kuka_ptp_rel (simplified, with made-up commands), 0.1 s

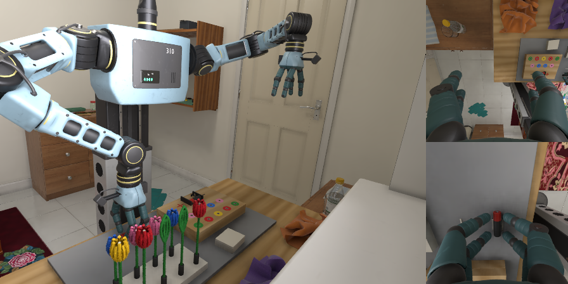R joints 71 59 -124 126 -133 59 83, 270 -212 33, 0 0 -100, -100 0 0, 19, tips 18 -18 131, 19 18 131, -19 18 131, -19 -18 131. L joints 135 67 -118 108 -70 98 -52, 428 314 406, 0 0 -100, 0 -100 0, 112, tips 19 66 131, 19 -66 131, -19 -66 131, -19 66 131. Torso joints 786. Base. Camera 825 -554 465, -61 74 -27, 76 65 7

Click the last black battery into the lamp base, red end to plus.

R: PTP_REL {A1 -0.05, A2 0.02, A3 0.06, A4 0.00, A5 -0.01, A6 0.02, A7 -0.02}
R: GRIP(9.3)
R: SET_thumb({thumb_x 0.0, thumb_y 3.0, thumb_z -2.2})
R: SET_index({index_x 0.0, index_y -6.6, index_z -3.3})
R: SET_middle({middle_x 0.0, middle_y -6.6, middle_z -3.3})
R: SET_ring({ring_x 0.0, ring_y 6.6, ring_z -3.3})
